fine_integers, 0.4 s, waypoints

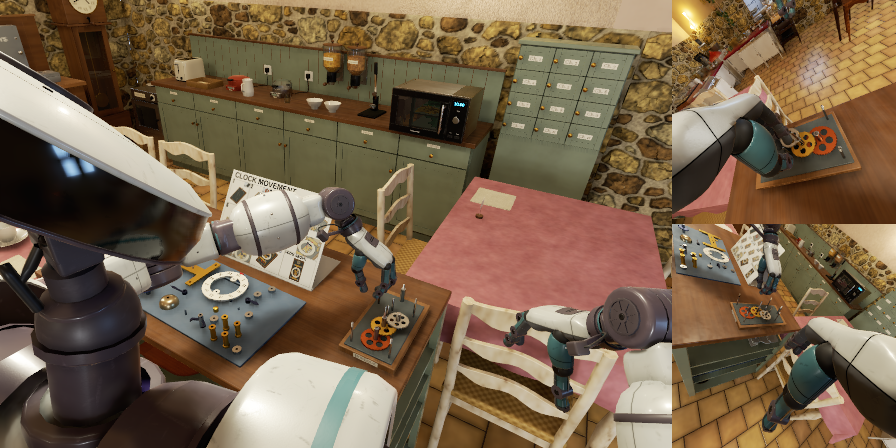R 495 -455 251, 0 0 -100, 87 50 0, 119, tips 21 -14 152, 30 130 154, 6 130 155. L 741 -96 146, 1 1 -100, -1 100 1, 15, tips 21 -40 153, 34 -76 155, 9 -76 155. Base. Camera -108 -245 837, 83 25 -50, 30 -95 3
49526,-45521,25097,-15726,-27178,49,11900,2130,-1361,15190,2994,12960,15360,575,13027,15451,74075,-9622,14567,-185,31363,140,1549,2119,-4025,15321,3354,-7609,15483,933,-7619,15486,0,0,0

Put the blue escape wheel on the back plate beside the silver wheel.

49539,-45560,25094,-15727,-27176,85,11900,2124,-1353,15192,2996,12954,15362,572,13022,15453,71777,6983,14617,-1337,31415,132,1605,2120,-4010,15321,3352,-7614,15481,931,-7589,15481,2,11,-1
